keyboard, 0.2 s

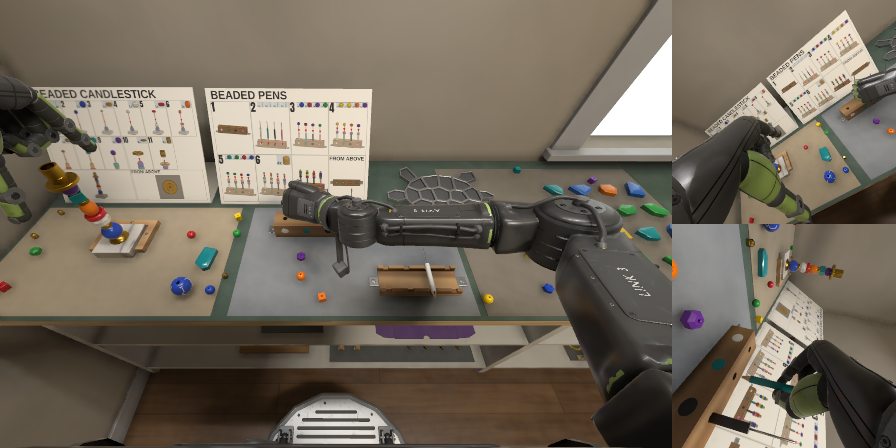R -74 447 450, -3 50 87, -100 -8 1, 0, tips 16 37 124, 16 56 125, 7 45 62, -10 43 55, -22 42 51. L -317 199 241, 0 100 0, 0 0 -100, 72, tips 15 12 123, 16 -105 124, 6 -44 75, -10 -40 67, -21 -39 60. Base. Head 0 50. Camera 566, 0 77 64, 100 0 0

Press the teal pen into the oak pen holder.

R> d1 f6
